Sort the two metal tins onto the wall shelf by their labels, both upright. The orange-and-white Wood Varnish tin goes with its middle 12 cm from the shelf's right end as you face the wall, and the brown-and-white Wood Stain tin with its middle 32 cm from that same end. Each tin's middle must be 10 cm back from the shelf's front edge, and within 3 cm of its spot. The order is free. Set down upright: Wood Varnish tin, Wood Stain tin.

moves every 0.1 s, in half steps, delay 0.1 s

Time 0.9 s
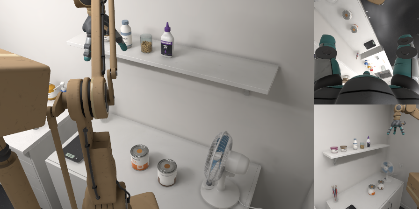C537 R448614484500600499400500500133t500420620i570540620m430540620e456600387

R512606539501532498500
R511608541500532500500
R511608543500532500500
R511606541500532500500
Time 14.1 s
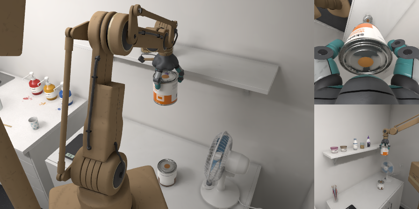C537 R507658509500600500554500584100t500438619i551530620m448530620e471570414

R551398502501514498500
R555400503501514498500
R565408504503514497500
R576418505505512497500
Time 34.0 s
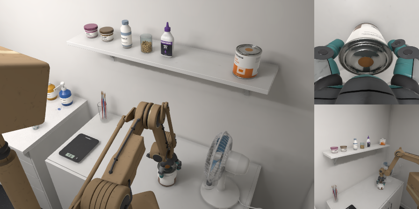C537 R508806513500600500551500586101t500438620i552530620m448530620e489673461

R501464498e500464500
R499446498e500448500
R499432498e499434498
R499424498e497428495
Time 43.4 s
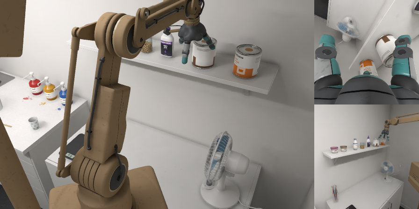C537 R532629514510598518547479586133t500419619i568539621m431540620e475569409

R470498446
R478498459
R488498478
hold
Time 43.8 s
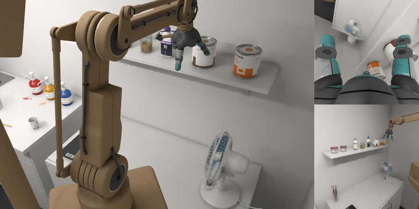C537 R526629502510598518547480586133t500419619i568539621m431540620e468564397

hold
hold
hold
hold
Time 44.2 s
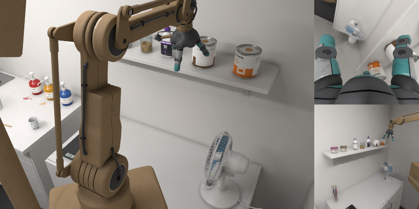C537 R525629501509598517547480586133t500419619i568539621m431540620e468564396

hold
hold
hold
hold
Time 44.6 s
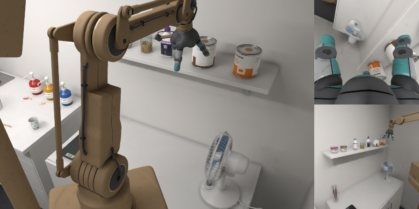C537 R525629501509598517547480586133t500419619i568539621m431540620e468564397

hold
hold
hold
hold
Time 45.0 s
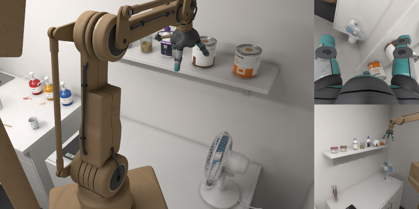C537 R525629501509598517547480586133t500419619i568539621m431540620e468564397

hold
hold
hold
hold
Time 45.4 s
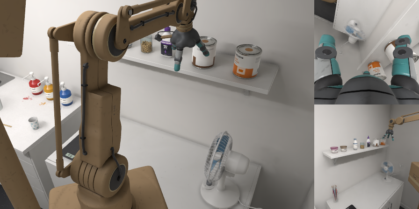C537 R525629501509598517547480586133t500419619i568539621m431540620e468564397

done
